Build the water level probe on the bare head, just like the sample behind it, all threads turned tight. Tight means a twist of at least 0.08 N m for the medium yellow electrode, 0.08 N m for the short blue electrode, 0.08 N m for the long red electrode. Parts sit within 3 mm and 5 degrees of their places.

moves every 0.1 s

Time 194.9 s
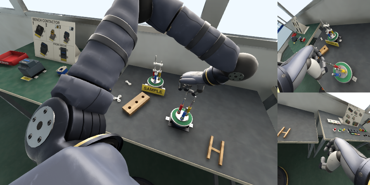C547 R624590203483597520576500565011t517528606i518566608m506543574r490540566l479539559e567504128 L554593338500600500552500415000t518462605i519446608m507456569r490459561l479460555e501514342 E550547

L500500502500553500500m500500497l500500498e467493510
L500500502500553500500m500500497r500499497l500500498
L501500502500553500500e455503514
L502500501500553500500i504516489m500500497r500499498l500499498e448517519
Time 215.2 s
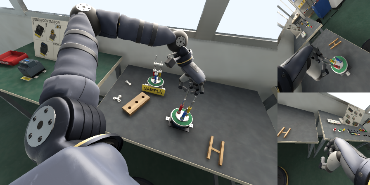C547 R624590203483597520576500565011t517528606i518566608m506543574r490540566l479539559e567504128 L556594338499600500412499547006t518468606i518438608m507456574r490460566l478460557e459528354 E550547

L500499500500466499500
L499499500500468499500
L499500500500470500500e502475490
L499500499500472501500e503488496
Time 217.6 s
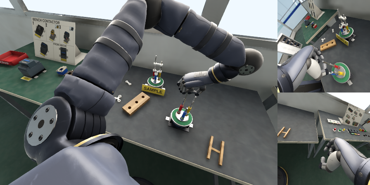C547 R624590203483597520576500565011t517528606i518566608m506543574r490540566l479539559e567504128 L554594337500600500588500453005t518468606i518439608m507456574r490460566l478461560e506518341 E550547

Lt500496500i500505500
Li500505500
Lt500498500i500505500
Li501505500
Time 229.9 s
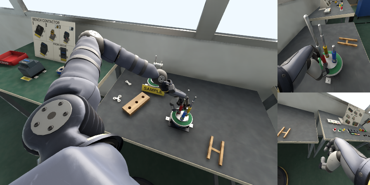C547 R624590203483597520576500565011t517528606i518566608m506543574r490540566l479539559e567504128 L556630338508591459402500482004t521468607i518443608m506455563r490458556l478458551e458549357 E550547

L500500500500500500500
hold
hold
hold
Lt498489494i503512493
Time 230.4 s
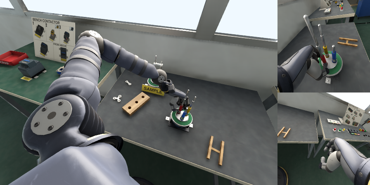C547 R624590203483597520576500565011t517528606i518566608m506543574r490540566l479539559e567504128 L556630338509591459402501481004t521468608i518443608m506455563r490458556l478458551e458549358 E550547

Lt499497499i501503499
Lt500501500i498499500
Lt500503500i495497500
L500500500t500504501i498496500
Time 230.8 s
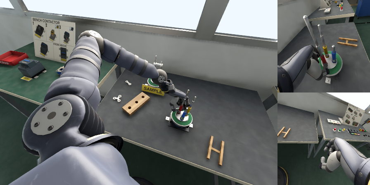C547 R624590203483597520576500565011t517528606i518566608m506543574r490540566l479539559e567504128 L555630338508591459402501482007t521470608i519441609m506455563r490458556l478458551e458549358 E550547

Lt500505500i499493499m500500501r500500501l500500501
Lt498509500i498489499m500501505r500500503l500500503
Lt497505499m500500506r500501503l500501503
Lt497502498m500500506r500502507l501502505
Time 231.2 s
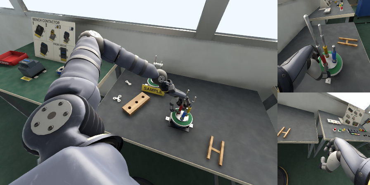C547 R624590203483597520576500565011t517528606i518566608m506543574r490540566l479539559e567503128 L555630338508591459402500482018t520477608i518432608m506456566r490458558l478459553e458549357 E550547

Lm500500506l500501503
L500499500t499499499m500501505r500500504l500500503
L499497502r500500502l500500502
L498493505500501500500m500500502r500500502
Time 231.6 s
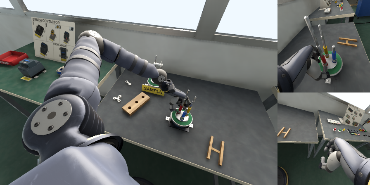C547 R624590203483597520576500565011t517528606i518566608m506543574r490540566l479539559e567503128 L555629338508591459402500482020t517477606i517429608m506457573r490459564l478460557e457549357 E550547

L496488510
L493486516500501500500l501500501
L486488520500503500500
L477494521499506501500
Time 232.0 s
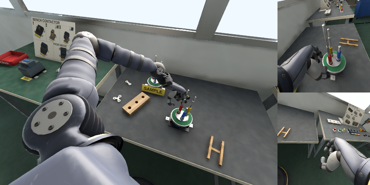C547 R624590203483597520576500565011t517528606i518566608m506543574r490540566l479539559e567504128 L552624345507591459401500485020t517477606i517429608m506456574r490460566l479460559e451550357 E550547

L467501520499508500500l500501501
L461507519500510500500e477506494
L458509519500511500500
L458509519500511500500
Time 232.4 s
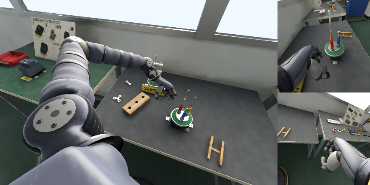C547 R624590203483597520576500565011t517528606i518566608m506543574r490540566l479539559e567504128 L535626353501591458400500499020t517477606i517429608m506456574r490460566l479461560e441553354 E550547

L458510519500511500500
L459510519500511500500
L458510519500511501500
L458510518500511501500
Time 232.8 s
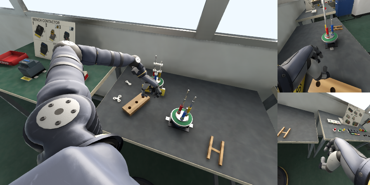C547 R624590203483597520576500565011t517528606i518566608m506543574r490540566l479539559e567504128 L516630362494591458401500515020t517477606i517429608m506456574r490460566l479461560e435556351 E550547

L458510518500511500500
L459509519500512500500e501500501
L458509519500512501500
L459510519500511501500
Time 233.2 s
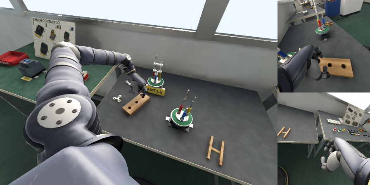C547 R624590203484597520576500565011t517528606i518566608m506543574r490540566l479539559e567504128 L497635370487591460405501532020t517477606i517429608m506456574r490460566l479461560e434556351 E550547

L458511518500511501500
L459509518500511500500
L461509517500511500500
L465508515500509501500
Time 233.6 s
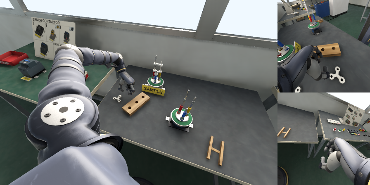C547 R624591203483597520576500565011t517528606i518566608m506543574r490540566l479539559e567504128 L479639379481591462412501547020t517477606i517429608m506456574r490460566l479461560e436559351 E550547

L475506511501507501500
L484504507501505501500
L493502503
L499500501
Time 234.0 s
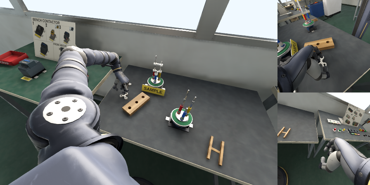C547 R624591203483597520576500565011t517528606i518566608m506543574r490540566l479539559e567504128 L471641382477591465416500554020t517477606i517429608m506456574r490460566l479461560e438561352 E550547

L500500500500500500500
hold
hold
L506500503
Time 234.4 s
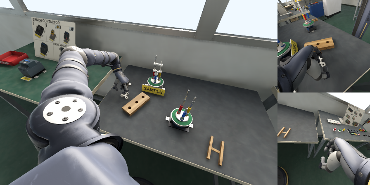C547 R624591203483597520576500565011t517528606i518566608m506543574r490540566l479539559e567504128 L471641382477591465416500554020t517477606i517429608m506456574r490460566l479461560e439561352 E550547

L512500507500499500500e514501505
L519500511
L525499514500499500500
L521500511
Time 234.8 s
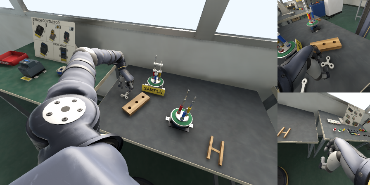C547 R624590203483597520576500565011t517528606i518566608m506543574r490540566l479539559e567503128 L480641387478591464415500553020t517477606i517429608m506456574r490460566l479461560e448563355 E550547

L514500508500499500500
L507500504
hold
hold
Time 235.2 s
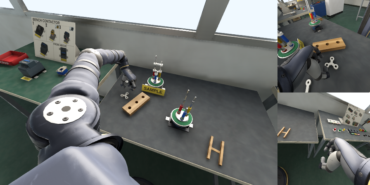C547 R624590203483597520576500565011t517528606i518566608m506543574r490540566l479539559e567504128 L483641389478591464415500552020t517477606i517429608m506456574r490460566l479461560e453565356 E550547

L499506499
L499513498e500510497
L499518497e502515498
L498520497
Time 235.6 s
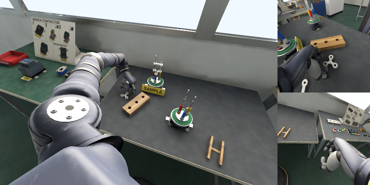C547 R624590203483597520576500565011t517528606i518566608m506543574r490540566l479539559e567503128 L482647388478591464415500552020t517477606i517429608m506456574r490460566l479461560e453569355 E550547

L498517498
L499512498
L499507499
L499504499
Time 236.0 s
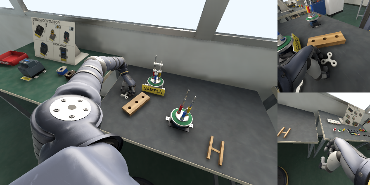C547 R624590203483597520576500565011t517528606i518566608m506543574r490540566l479539559e567503128 L481652387478591464415500552020t517477606i517429608m506456574r490460566l479461560e455573355 E550547

L500502499
hold
hold
Lt500495500i500505500
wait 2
